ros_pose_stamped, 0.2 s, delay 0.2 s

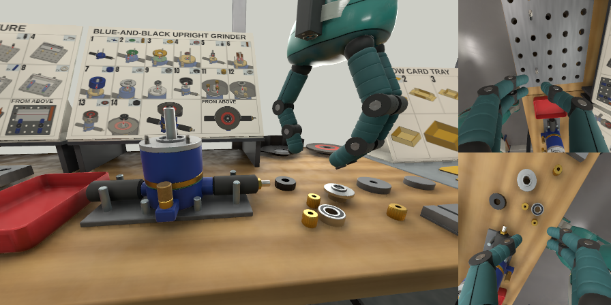R 359 -130 104, -3 -1 -100, -90 -44 3, 40, tips 0 -29 146, 12 28 146, -12 28 147. L 373 452 194, 0 0 -100, 98 -17 0, 19, tips 0 19 145, 12 -18 146, -12 -18 147. Base. Head -6 16. Camera 190 -10 147, 96 -10 -27, -11 -99 0
right_pose: {position: {x: 0.3593, y: -0.1295, z: 0.1037}, orientation: {x: 0.848, y: -0.529, z: -0.010, w: 0.012}}
right_gripper: {position: 0.0399}
right_thumb: {thumb_x: 0.0000, thumb_y: -0.0291, thumb_z: 0.1457}
right_index: {index_x: 0.0115, index_y: 0.0278, index_z: 0.1465}
right_middle: {middle_x: -0.0115, middle_y: 0.0280, middle_z: 0.1468}
left_pose: {position: {x: 0.3725, y: 0.4523, z: 0.1944}, orientation: {x: 0.766, y: 0.643, z: 0.001, w: 0.001}}
left_gripper: {position: 0.0192}
left_thumb: {thumb_x: 0.0000, thumb_y: 0.0186, thumb_z: 0.1451}
left_index: {index_x: 0.0115, index_y: -0.0177, index_z: 0.1465}
left_middle: {middle_x: -0.0115, middle_y: -0.0177, middle_z: 0.1467}
base: {forward: 0.0000, left: 0.0000, turn_left: 0.000}
head: {pan: -0.107, tilt: 0.276}

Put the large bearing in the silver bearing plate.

right_pose: {position: {x: 0.3623, y: -0.1645, z: 0.0664}, orientation: {x: 0.946, y: -0.323, z: -0.007, w: 0.014}}
right_gripper: {position: 0.0398}
right_thumb: {thumb_x: 0.0000, thumb_y: -0.0292, thumb_z: 0.1457}
right_index: {index_x: 0.0115, index_y: 0.0278, index_z: 0.1472}
right_middle: {middle_x: -0.0115, middle_y: 0.0281, middle_z: 0.1468}
left_pose: {position: {x: 0.3725, y: 0.4524, z: 0.1948}, orientation: {x: 0.766, y: 0.643, z: 0.002, w: 0.001}}
left_gripper: {position: 0.0193}
left_thumb: {thumb_x: 0.0000, thumb_y: 0.0195, thumb_z: 0.1451}
left_index: {index_x: 0.0115, index_y: -0.0185, index_z: 0.1465}
left_middle: {middle_x: -0.0115, middle_y: -0.0176, middle_z: 0.1468}
base: {forward: 0.0000, left: -0.0001, turn_left: 0.000}
